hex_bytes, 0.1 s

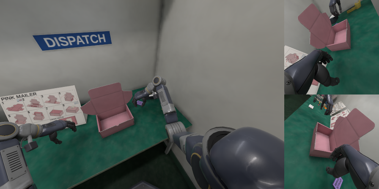R -21 524 483, -8 100 -1, -100 -8 -2, 27, tips 15 26 124, 21 67 125, 4 68 125, -13 69 122, -28 70 109. L -421 523 252, 0 100 2, -50 2 -87, 64, tips 15 -8 125, 21 -86 125, 4 -86 125, -12 -87 122, -27 -89 109. Base. Camera 1455, 0 65 76, 100 0 0

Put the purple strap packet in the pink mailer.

7AE7A57F781A7F489CA2080080080080080D80080080080080080080080080D8007B99078208067FB71F4A7800800800800800800800800800800800800800800800800800800
